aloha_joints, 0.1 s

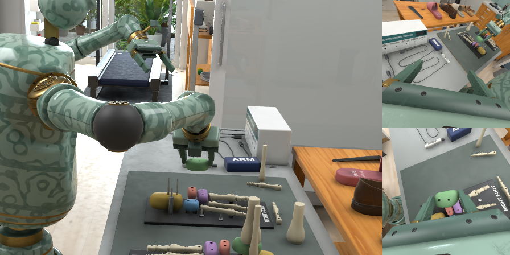R joints 128 77 -119 127 -89 59 -38, 440 -233 141, 25 54 -80, 91 -41 1, 58. L joints 51 79 -15 115 -82 80 -47, 462 284 279, 37 -73 -57, -86 -51 9, 110. Torso joints 272. Base. Camera -12 -1537 635, 30 91 -28, 95 -30 6
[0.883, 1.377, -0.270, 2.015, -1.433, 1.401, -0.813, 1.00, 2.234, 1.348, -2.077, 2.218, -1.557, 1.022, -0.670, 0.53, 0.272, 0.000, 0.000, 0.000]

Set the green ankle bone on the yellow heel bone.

[0.884, 1.377, -0.271, 2.016, -1.434, 1.402, -0.812, 1.00, 2.256, 1.431, -2.055, 2.234, -1.478, 1.177, -0.958, 0.44, 0.272, 0.000, 0.000, 0.000]
